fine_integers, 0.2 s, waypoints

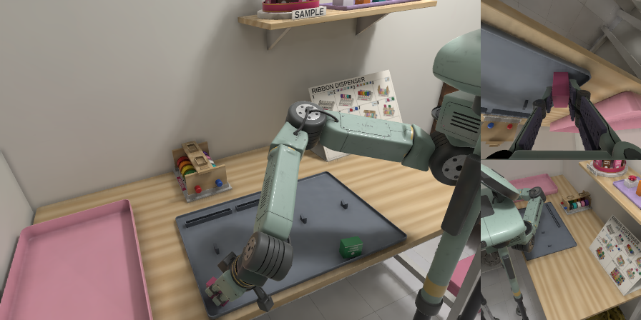R 319 594 43, 52 23 -82, -41 91 0, 24. Base. Camera -145 722 668, 79 -35 -51, -44 -89 -7
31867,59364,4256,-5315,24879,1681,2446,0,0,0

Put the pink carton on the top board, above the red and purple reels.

31867,59363,4559,-5317,24882,1690,1451,-7,-1,2
